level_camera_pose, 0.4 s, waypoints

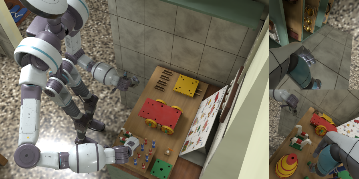R -67 1667 640, 1 100 -1, 56 1 83, 11, tips 22 36 154, 23 81 155, 9 54 93. L -95 1874 1320, -16 34 93, -70 -70 14, 56, tips 22 -19 153, 30 -96 155, 6 -96 154. Base. Camera 2585, -3 84 54, 100 3 0
R483917410501600499556501583011t500500500i500500500m500500500 L476968580484534593430430514056t500500500i500500500m500500500 B500500500

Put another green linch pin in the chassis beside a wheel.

R483922410500600500556500583012t500502500m500501499 L476969580
